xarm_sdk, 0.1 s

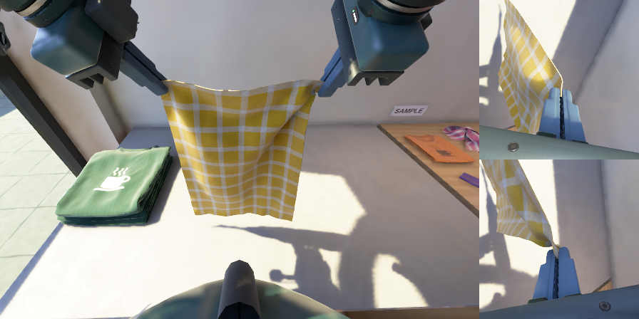R 401 -135 1237, 55 2 -84, 84 3 55, 2. L 394 122 1243, 52 -33 -79, 84 3 54, 2. Base. Head 0 41. Camera 113 0 1339, 75 0 -66, 0 -100 0
right.set_servo_cartesian([400.6, -135.3, 1236.7, 146.8, -0.4, 92.0])
right.set_gripper_position(18)
left.set_servo_cartesian([393.9, 122.0, 1242.7, 145.6, 17.1, 80.9])
left.set_gripper_position(14)
base.move(0.0, 0.0, 0.0)
head.move(0.0, 41.4)

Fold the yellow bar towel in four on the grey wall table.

right.set_servo_cartesian([400.7, -135.2, 1237.0, 146.9, -0.3, 92.1])
right.set_gripper_position(24)
left.set_servo_cartesian([394.3, 121.6, 1242.8, 145.6, 17.1, 80.9])
left.set_gripper_position(0)
base.move(-0.3, 0.0, 0.0)
